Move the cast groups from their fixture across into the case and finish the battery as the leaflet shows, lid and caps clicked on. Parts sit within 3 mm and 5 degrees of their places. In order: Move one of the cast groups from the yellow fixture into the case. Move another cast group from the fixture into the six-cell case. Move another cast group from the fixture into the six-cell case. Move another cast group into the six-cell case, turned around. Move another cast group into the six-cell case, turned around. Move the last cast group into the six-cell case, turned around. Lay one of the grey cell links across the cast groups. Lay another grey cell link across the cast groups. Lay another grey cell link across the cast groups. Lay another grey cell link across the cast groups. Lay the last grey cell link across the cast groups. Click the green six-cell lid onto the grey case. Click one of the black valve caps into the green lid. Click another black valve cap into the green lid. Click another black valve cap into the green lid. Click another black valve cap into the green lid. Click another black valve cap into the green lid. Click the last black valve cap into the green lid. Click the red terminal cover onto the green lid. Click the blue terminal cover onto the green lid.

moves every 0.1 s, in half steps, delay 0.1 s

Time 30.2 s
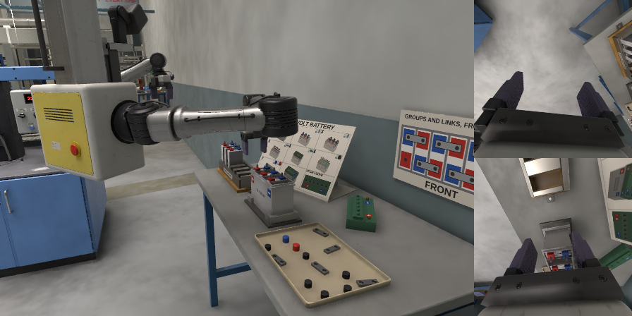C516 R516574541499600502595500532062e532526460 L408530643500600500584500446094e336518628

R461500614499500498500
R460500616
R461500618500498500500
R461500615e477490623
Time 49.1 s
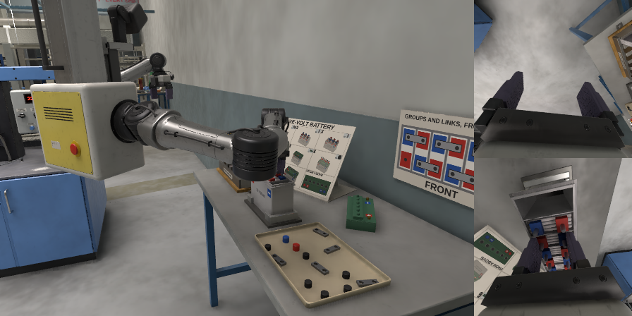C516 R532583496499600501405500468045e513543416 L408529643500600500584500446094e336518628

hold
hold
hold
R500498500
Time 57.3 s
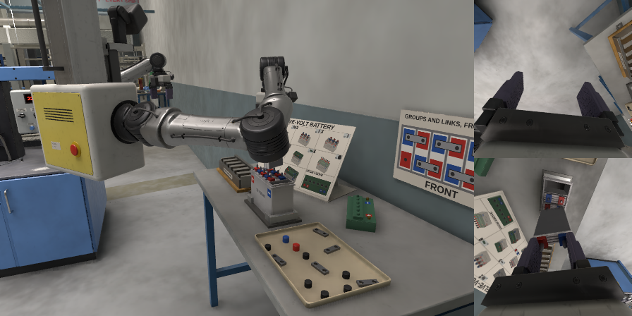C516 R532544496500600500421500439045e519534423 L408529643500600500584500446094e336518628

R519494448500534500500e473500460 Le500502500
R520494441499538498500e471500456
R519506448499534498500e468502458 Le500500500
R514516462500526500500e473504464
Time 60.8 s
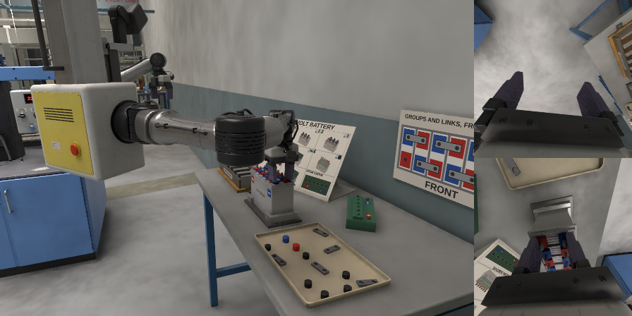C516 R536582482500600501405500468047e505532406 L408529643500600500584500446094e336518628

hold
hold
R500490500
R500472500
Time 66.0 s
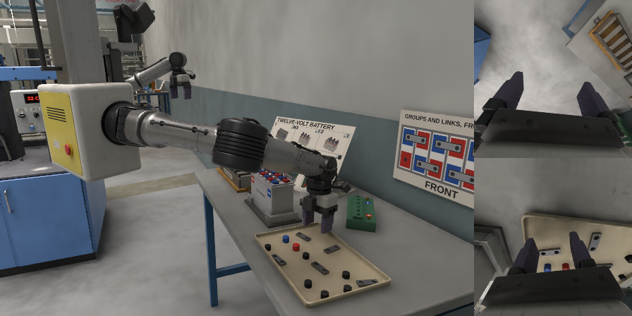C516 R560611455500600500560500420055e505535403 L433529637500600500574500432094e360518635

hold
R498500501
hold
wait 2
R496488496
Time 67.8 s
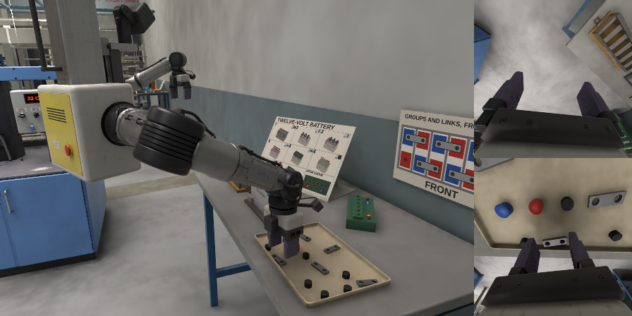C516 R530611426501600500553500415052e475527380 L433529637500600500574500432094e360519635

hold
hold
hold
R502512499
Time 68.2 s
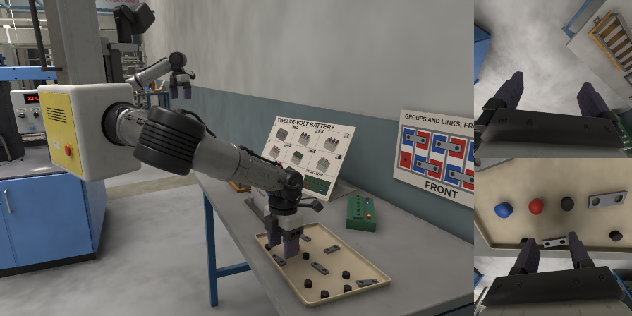C516 R530611426500600500553500415052e475527380 L433529637500600500574500432094e360519635

R501524497500502500500
R501528497
R499526498500500500486
R500516500
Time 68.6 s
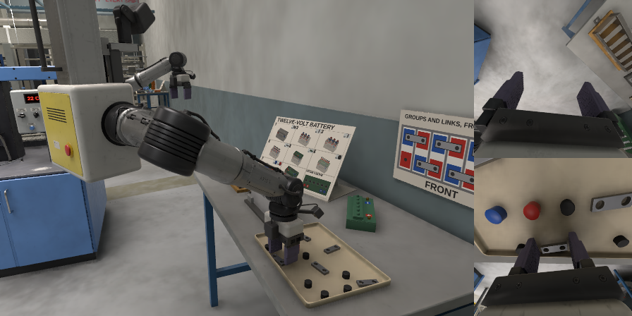C516 R531616426500600500552500414052e477527381 L433529637500600500574500432094e360519635

hold
hold
hold
hold
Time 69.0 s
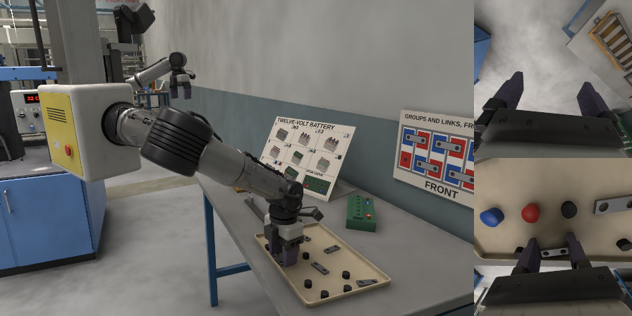C516 R531617426500600500552500415046e478527381 L433529637500600500574500432094e360519635

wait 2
R500496500
R500484500
R500464500
R500432500e474494488
R500404504e465492484
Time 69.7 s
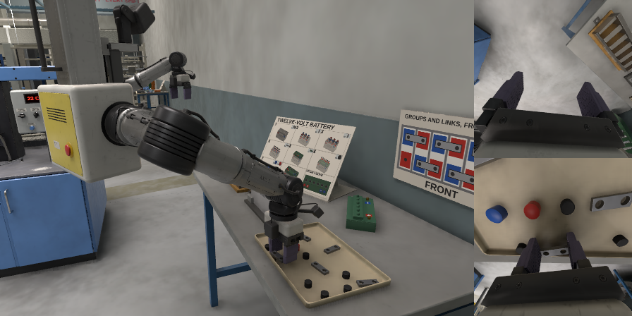C516 R531611426500600500552500415046e474526380 L433529637500600500574500432094e360518635

R501388515e471492487
R502386530500502500500
R503396555500504500500
R503410577499506503500
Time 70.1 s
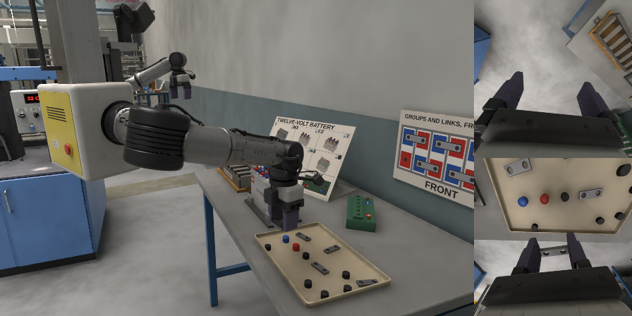C516 R531590429501600500551500414046e470525378 L433530637500600500574500432094e360518635

R503432599501508502500
R503454614500508500500e579518541
R503476623500508500500e593528556
R504490625500508500500
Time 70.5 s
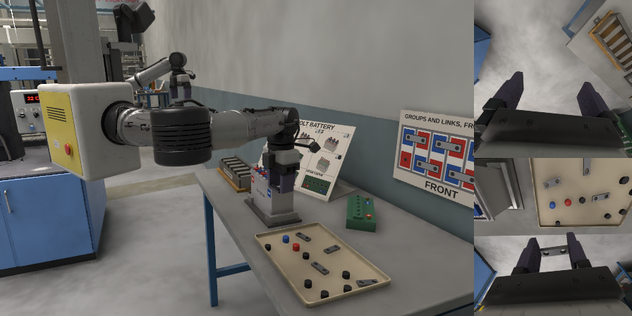C516 R531575449500600499547499412046e482526384 L434530637500600500574500432094e360518635

R504498625500508500500
R504502625502508499500
R504500625502508499500
R503500626500508500500
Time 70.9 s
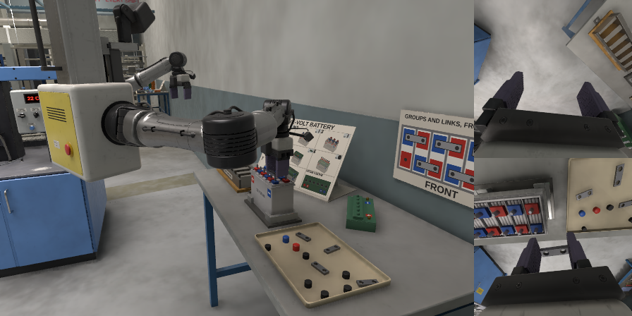C516 R532574476500600499541499409046e502531400 L434529637500600500574500432094e360518635

R503500626500508500500
R503500622502508499500
R503500610502508499500
R503504590500506500500
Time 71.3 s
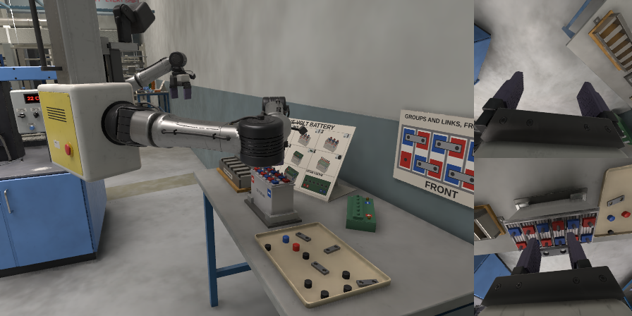C516 R533574506500600500535500406046e520538429 L434529637500600500574500432094e360518635

R502514557500504500500e519508551
R502522526e507504523
R500516504e501500502
hold
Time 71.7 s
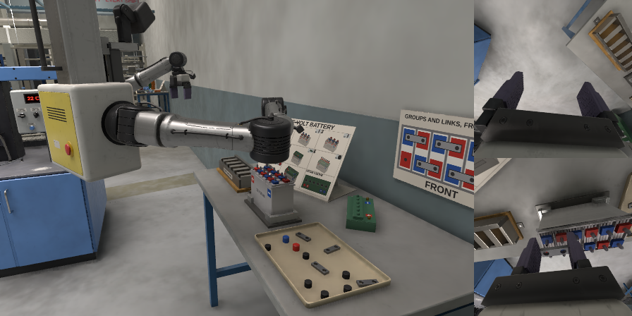C516 R534577516500600499532499405046e523540436 L434529637500600500574500432094e360518635

R500500500
hold
hold
hold
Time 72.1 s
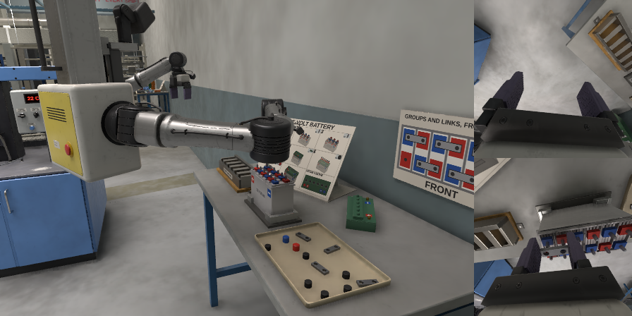C516 R534578517500600500532500405046e523540436 L433529637500600500574500432094e360518635

hold
R501506497
R501512497
R499516498
R500518500
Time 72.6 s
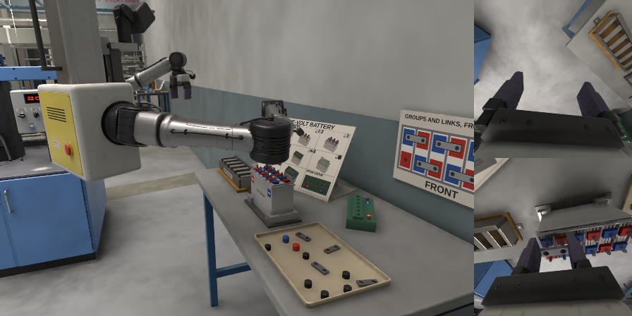C516 R534579516500600499532499405046e523540436 L433529637500600500574500432094e360518635

R500518500
R500516500
R500510500
hold
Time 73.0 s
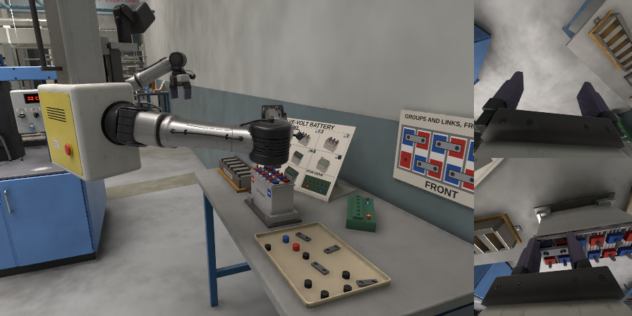C516 R534583516500600499532499405046e523541435 L433529637500600500574500432094e360518635

hold
R503502501
R504502503
hold
hold
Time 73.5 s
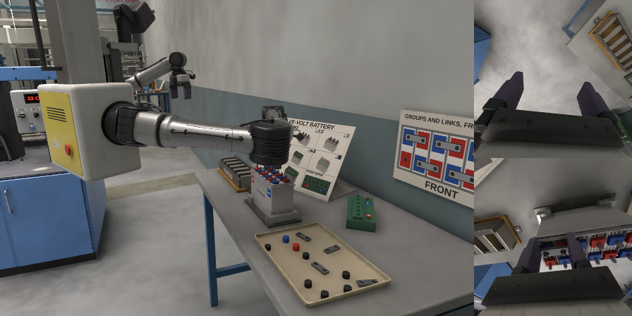C516 R534583516500600500532500405046e523541436 L433529637500600500574500432094e360518635

R500502500499502498514
R500502500499500498506
R500502500500500500500
hold
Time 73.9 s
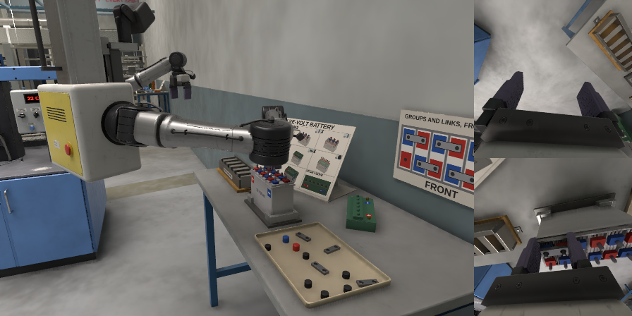C516 R534583516500600499532499405056e523541436 L434529637500600500574500432094e360518635

hold
hold
hold
hold
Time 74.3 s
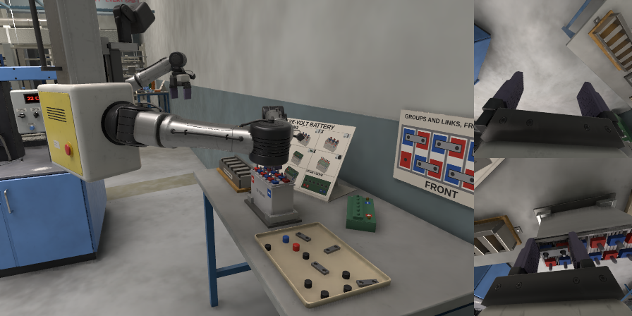C516 R534583516500600499532499405052e523541436 L433529637500600500574500432094e360518635

R500496500
R500482500
R501466497500500500476
R507460483500498500500
R516464461
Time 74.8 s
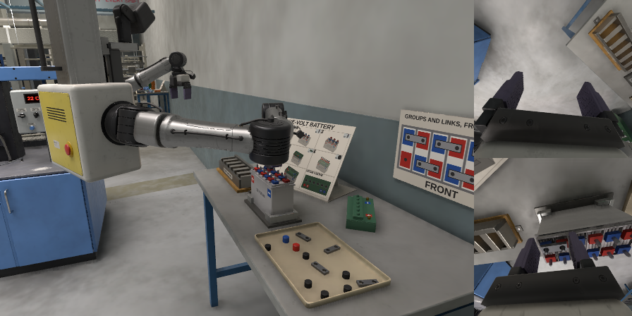C516 R534580516500600500532499405052e523540436 L433529637500600500574500432094e360518635

R528478426500496500500
R538492396500492500500
R546500381500492500500
R547502378500492500500
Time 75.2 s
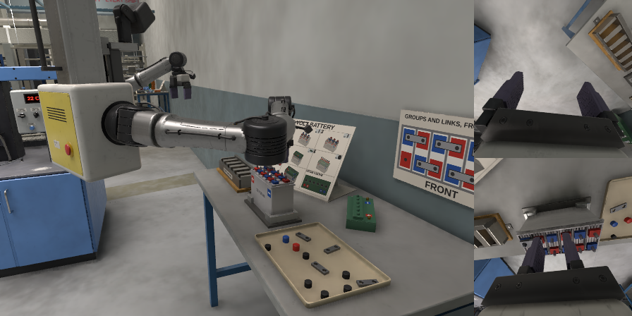C516 R541574498500600500536500407028e516536418 L434529637500600500574500432094e360518635

R547500378500492500500
R547500378498492501500
R547500378500492500500
R547504378500492500500
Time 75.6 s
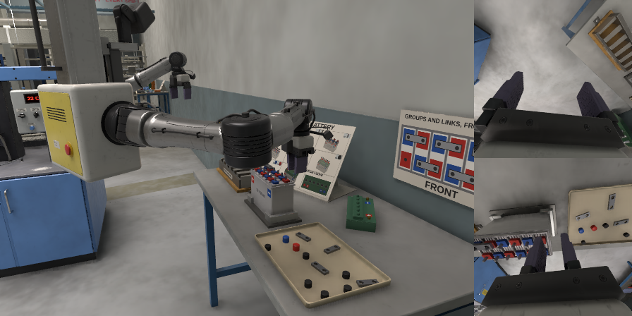C516 R551575472500600500542500409028e504532402 L433529637500600500574500432094e360518635

R545518379500492500500e460490455
R544534386499492498500
R536552406499492498500
R528568426
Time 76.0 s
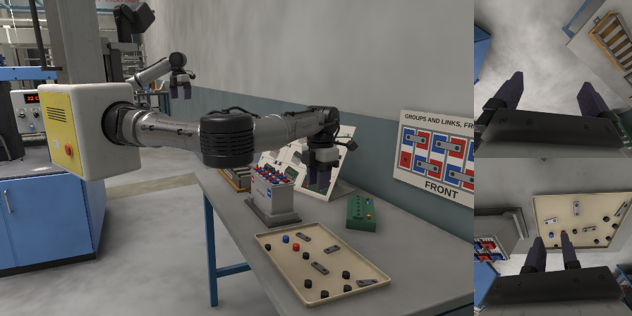C516 R559578449500600500547500411028e498530395 L433530637500600500574500432094e360518635

R520578450500496500500
R514586466
R507590479
R505588488
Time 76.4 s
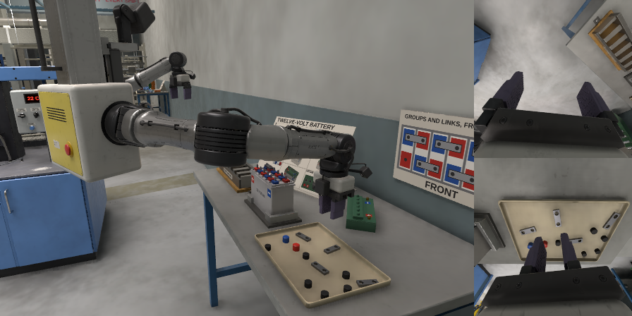C516 R564597436500600500549500413028e497530395 L433529637500600500574500432094e360518635

R503570496
R500550500
R500524500
hold
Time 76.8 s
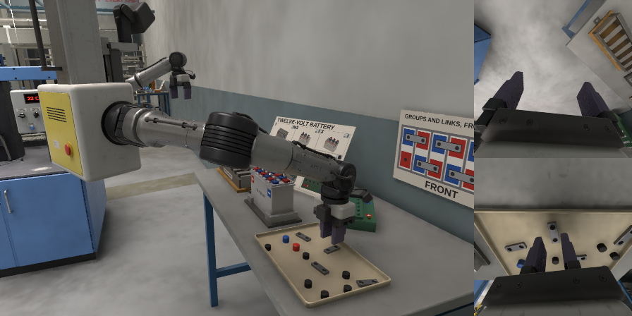C516 R565610435500600500550500413028e500532397 L433529637500600500574500432094e360518635

R500500500
hold
hold
hold
R501512497
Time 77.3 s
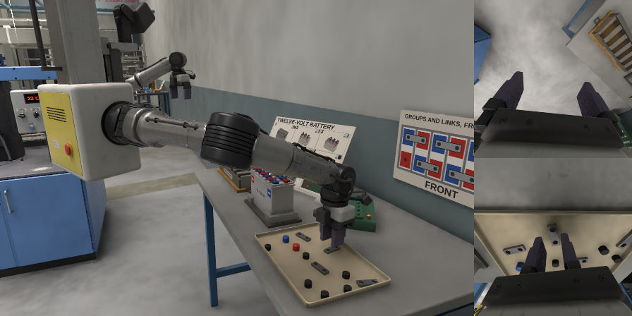C516 R565611435500600500549500413028e500532398 L433529637500600500574500432094e360518635

R501524497498500501500
R502528499
R501526502500500500480
R500516500
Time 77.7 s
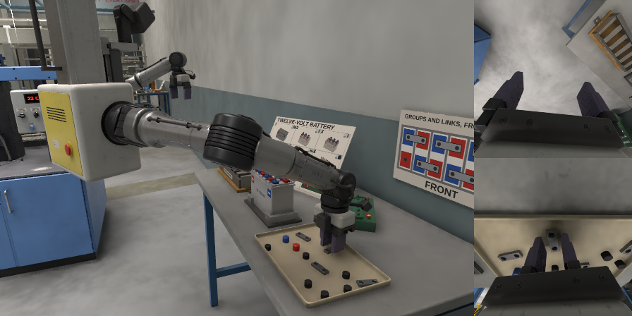C516 R565616435500600500549500413028e502533399 L433529637500600500574500432094e360518635

hold
hold
hold
hold
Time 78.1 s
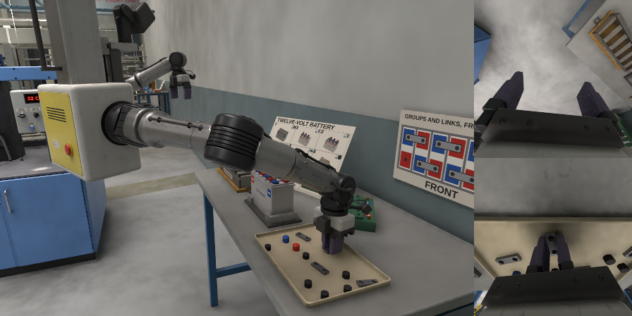C516 R565617435500600500549500413016e502533399 L433529637500600500574500432094e360518635

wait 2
R500496500
R500482500
R500460500
R500426500
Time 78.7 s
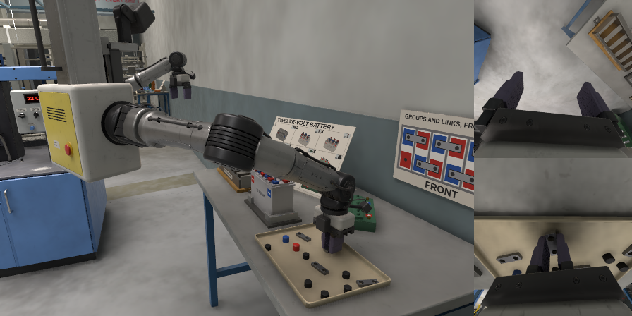C516 R565615435500600500549500413016e501533399 L433529637500600500574500432094e360518635

R498396505500498500500e474486475
R492380515500492500500e475492477
R483378529500484500500
R470390551498472501500
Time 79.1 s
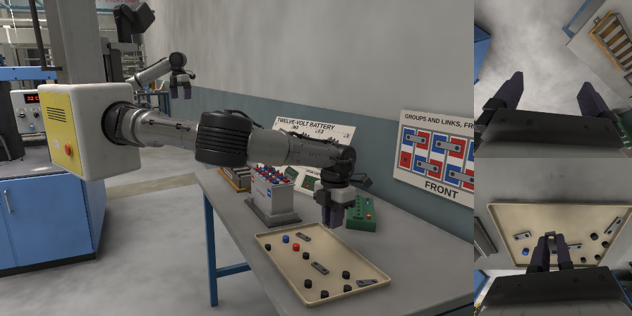C516 R564595436501600500552500414016e496530394 L434530637500600500574500432094e360518635

R456410573499460503500
R445440597501446502500
R437468607501438502500
R432488614500436500500
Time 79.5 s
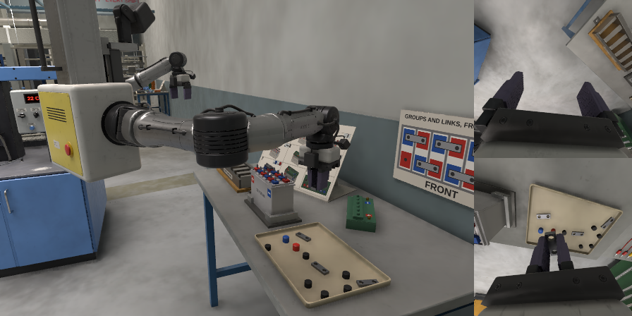C516 R554575454501600500577499437016e498530396 L434529637500600500574500432094e360518635

R431498617500436500500
R431500617501434502500
R431502617501434502500
R430502615501434502500
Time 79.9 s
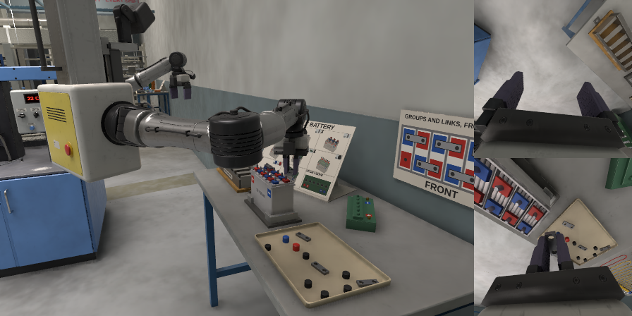C516 R541574475501600500596499473016e504532402 L433529637500600500574500432094e360518635

R435502611499436503500
R444502597500446500500e550514578
R454504579500458500500
R471512546500472500500
